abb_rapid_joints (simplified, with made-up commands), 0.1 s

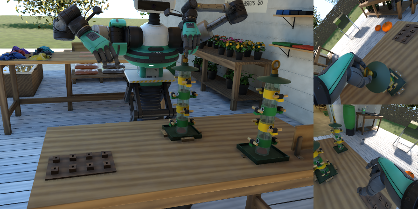R joints 115 64 -96 76 127 -71 -10, 560 -298 363, -20 38 -90, 88 48 1, 45, tips 15 6 125, 15 88 126, 7 43 74, -10 40 66, -21 39 59. L joints 138 41 -102 119 90 -72 65, 442 45 382, -1 1 -100, -97 25 1, 13, tips 17 -27 124, 15 -66 125, 6 -43 74, -10 -40 66, -22 -39 60. Torso joints 240. Base. Camera 1602 -411 546, -92 26 -31, 26 96 3
T_ROB_R: MoveAbsJ [115.2,64.2,-95.7,76.0,127.2,-71.1,-10.3], v10, fine, tool0;
T_ROB_R: g_MoveTo 45.0;
T_ROB_R: Set_thumb [15.0,5.6,124.5];
T_ROB_R: Set_index [15.2,88.1,125.8];
T_ROB_R: Set_middle [6.5,43.0,73.8];
T_ROB_R: Set_ring [-10.2,40.3,66.0];
T_ROB_R: Set_little [-21.5,38.8,59.3];
T_ROB_L: MoveAbsJ [137.7,41.4,-102.5,119.1,90.5,-72.0,64.9], v10, fine, tool0;
T_ROB_L: g_MoveTo 12.5;
T_ROB_L: Set_thumb [16.7,-27.2,124.2];
T_ROB_L: Set_index [14.9,-66.4,125.5];
T_ROB_L: Set_middle [6.2,-43.1,74.4];
T_ROB_L: Set_ring [-9.8,-40.4,66.2];
T_ROB_L: Set_little [-21.5,-39.2,59.7];
Set_torso [240.1];
Set_base [0.0,0.0,0.0];

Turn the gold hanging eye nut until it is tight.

T_ROB_R: g_MoveTo 45.1;
T_ROB_R: Set_thumb [15.0,5.7,124.5];
T_ROB_R: Set_index [15.2,88.3,125.8];
T_ROB_R: Set_middle [6.6,43.0,73.9];
T_ROB_R: Set_ring [-10.3,40.6,65.6];
T_ROB_R: Set_little [-21.2,39.5,58.5];
T_ROB_L: MoveAbsJ [128.9,48.1,-96.2,115.9,100.7,-63.0,27.2], v400, fine, tool0;
T_ROB_L: g_MoveTo 11.7;
T_ROB_L: Set_thumb [13.7,-28.2,125.1];
T_ROB_L: Set_index [15.2,-65.9,125.5];
T_ROB_L: Set_middle [6.1,-43.1,74.6];
T_ROB_L: Set_ring [-9.8,-40.4,66.5];
T_ROB_L: Set_little [-21.3,-39.2,60.2];
Set_base [0.1,0.1,0.0];
